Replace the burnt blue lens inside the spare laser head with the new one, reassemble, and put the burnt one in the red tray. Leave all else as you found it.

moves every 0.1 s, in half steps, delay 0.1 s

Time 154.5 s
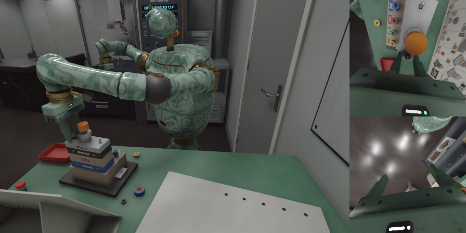C527 R398581529500600500561500421110e413536600 L414580379499600500469500405030e485543381

L496474459500514500500
L493490431500520500500
L493504411500522500500
L503514416500522502500
L513518435498520502500
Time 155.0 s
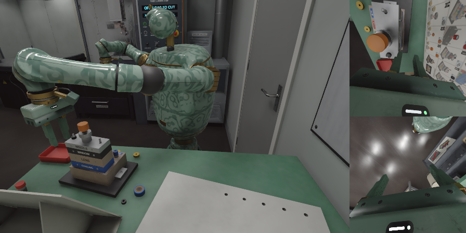C527 R398581529499600500561500421110e413536600 L413577363500600501455501411030e480537387

L518522444498516500500
L517524448498516500500
L522524462498514500500
L529524477498512500500
L536524482500510502500
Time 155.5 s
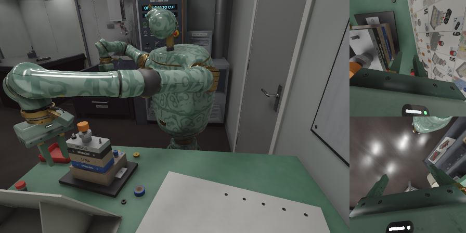C527 R398581529500600500561500421110e413536600 L418583350500600500442500419030e478540389

L536524486500510502500
L533522489500512500500
L549534493500516498500
L578554502500524500500
L598566508500530500500
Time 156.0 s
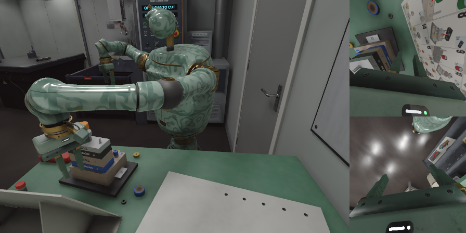C527 R398581529500600499561500421110e413536600 L430592347500600500431499428030e494545375

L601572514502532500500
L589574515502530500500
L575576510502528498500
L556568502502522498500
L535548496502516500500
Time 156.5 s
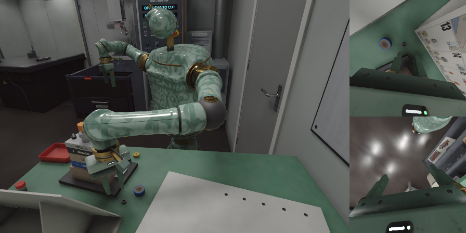C527 R399581529500600499561500421110e413536600 L454612349499600500414499450030e524556365

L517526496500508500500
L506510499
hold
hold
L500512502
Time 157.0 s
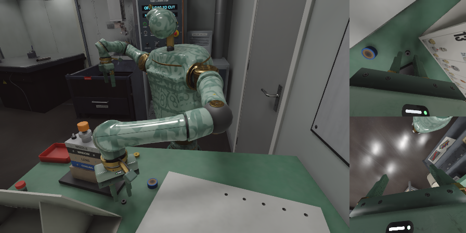C527 R399581529500600500561500421110e413536600 L457618349499600500411499454030e528560365

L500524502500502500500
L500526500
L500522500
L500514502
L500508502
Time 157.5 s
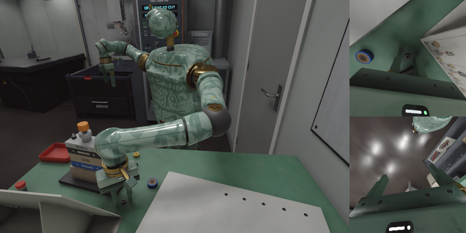C527 R399581529500600500561500421110e413536600 L457623349499600500411500455030e528562365

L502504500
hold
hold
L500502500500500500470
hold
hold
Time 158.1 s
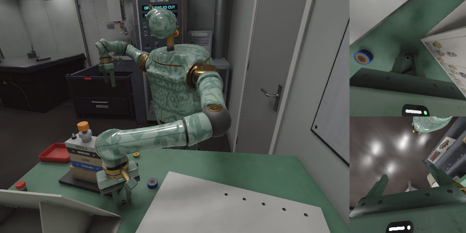C527 R399581529500600500561500421110e413536600 L456624349499600500411499455015e528563365

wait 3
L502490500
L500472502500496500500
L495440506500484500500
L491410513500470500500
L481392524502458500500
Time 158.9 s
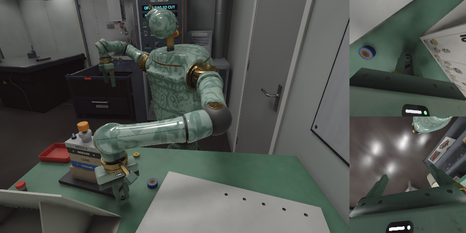C527 R399581529500600500561500421110e413536600 L456617349499600500413499450015e528560365

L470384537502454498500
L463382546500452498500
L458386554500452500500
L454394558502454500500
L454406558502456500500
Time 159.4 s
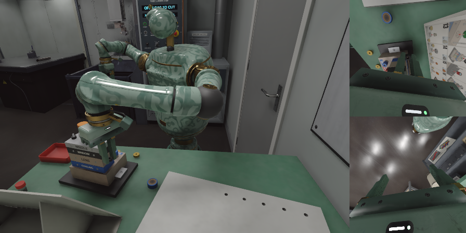C527 R399581529500600500561500421110e413536600 L448586360499600500443499418015e520546366

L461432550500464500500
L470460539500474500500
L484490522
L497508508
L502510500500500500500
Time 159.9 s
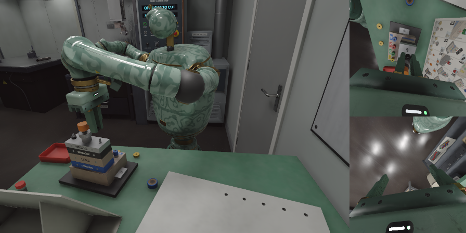C527 R398581529500600500561500421110e413536600 L439571372499600500468500405015e509538370

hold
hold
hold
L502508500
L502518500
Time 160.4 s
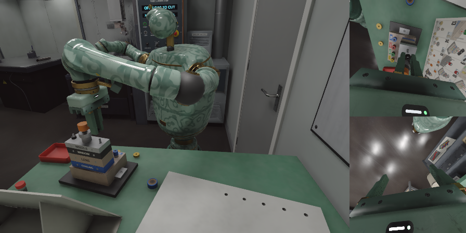C527 R399581529500600500561500421110e413536600 L439573372499600500469500405015e509539370

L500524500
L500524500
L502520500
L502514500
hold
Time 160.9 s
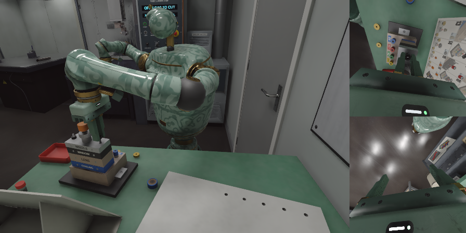C527 R399581529500600500561500421110e413536600 L439579372499600500469500405015e509543369

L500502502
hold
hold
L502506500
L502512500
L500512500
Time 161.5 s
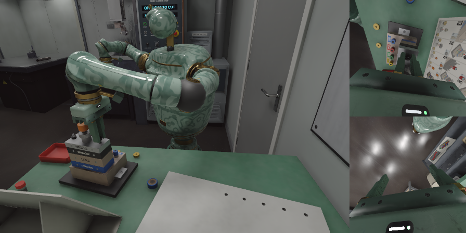C527 R399581529500600500561500421110e413536600 L439580372499600500468500405015e510544369

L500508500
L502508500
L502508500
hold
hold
